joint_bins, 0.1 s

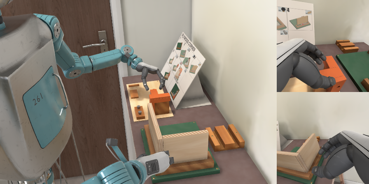R joints 25 35 -31 102 78 -49 25, 455 -74 208, -23 79 -57, 96 29 0, 34, tips 15 22 125, 21 71 125, 4 71 125. L joints -5 36 36 75 90 -70 -14, 387 490 127, 22 -73 -64, -96 -29 0, 48, tips 15 -16 125, 21 -78 126, 4 -78 125. Torso joints 405. Base. Camera 573 -736 816, -18 85 -50, 98 17 -8

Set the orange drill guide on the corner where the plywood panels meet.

128 128 128 128 128 128 128 89 128 128 128 128 128 128 128 128 128 130 127 126 123 128 129 123 99 128 128 128 128 129 128 128 129 128 128 128 128 128
